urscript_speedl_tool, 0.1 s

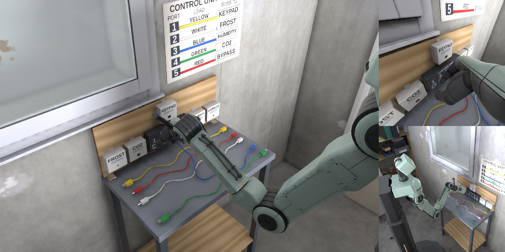R -114 712 919, -58 79 20, 36 3 93, 12, tips 19 35 148, 21 78 150, 7 53 89, -13 49 80. Base. Camera 834, -1 58 82, 100 1 0

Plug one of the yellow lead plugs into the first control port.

speedl(in_tool([0.036, -0.088, 0.040, 0.59, 0.00, -0.81]), a=5)
rq_move(229)
set_thumb([0.000, 0.000, 0.000])
set_index([0.000, 0.000, 0.000])
set_middle([0.000, 0.000, 0.000])
set_ring([0.000, 0.000, 0.000])
set_base([0.000, 0.000, 0.00])
